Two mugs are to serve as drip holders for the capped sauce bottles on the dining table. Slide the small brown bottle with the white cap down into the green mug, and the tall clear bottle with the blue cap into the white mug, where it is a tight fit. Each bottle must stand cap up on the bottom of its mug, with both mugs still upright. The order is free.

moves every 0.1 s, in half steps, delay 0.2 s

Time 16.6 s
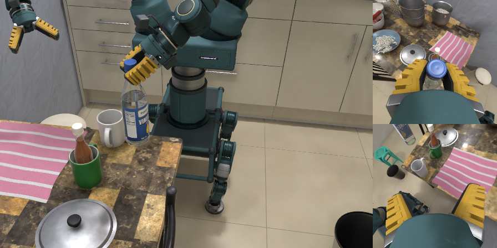C539 R388629510543568440414511451087e409534578 L464615447424559474467500595025e544542518

L456494562500510500500
L470496545500508500500
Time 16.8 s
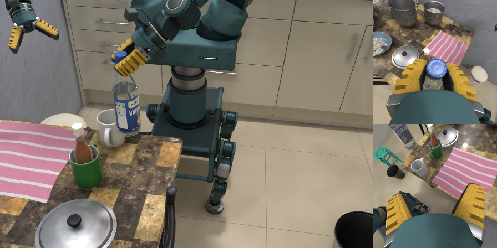C539 R388629510543568440414511451087e409534578 L457614457422559478473500596025e543539521

L481496531
L493496516
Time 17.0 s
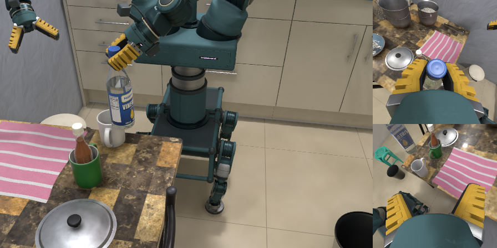C539 R388629510543568440413511451087e409534578 L454614462422559480475500597025e542539521

L498496506500502500500
hold
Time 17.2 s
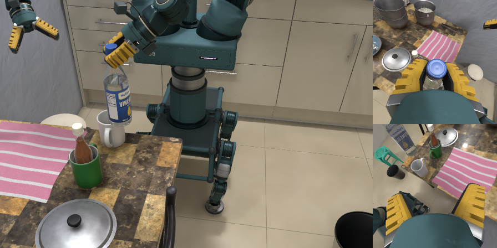C539 R388629510543568440413511451087e409534578 L452614464422559481476500597025e542539522

hold
L490494512500502502500
